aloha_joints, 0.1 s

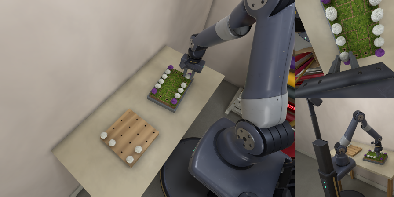R joints 34 42 98 0 40 48, 405 -231 103, 0 1 -100, 99 13 0, 28. Torso joints 540. Base. Camera 228 332 770, 33 -40 -86, -78 -63 -1
[0.592, 0.739, 1.708, 0.007, 0.697, 0.840, 0.26, 0.540, 0.000, 0.000, 0.000]

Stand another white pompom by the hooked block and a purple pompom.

[0.592, 0.743, 1.710, 0.006, 0.690, 0.841, 0.17, 0.540, 0.000, 0.000, 0.000]
